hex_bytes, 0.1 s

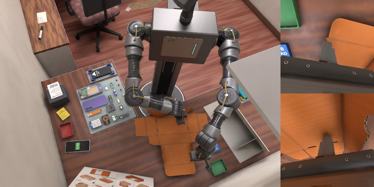R 321 1337 493, 34 94 4, -9 -2 100, 0. L 373 1294 223, 1 100 -9, -100 0 -9, 0. Base. Camera 1352, 3 89 46, 100 -3 0

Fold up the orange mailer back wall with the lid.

800800800800800800FFF800800800800800800FFA800800800
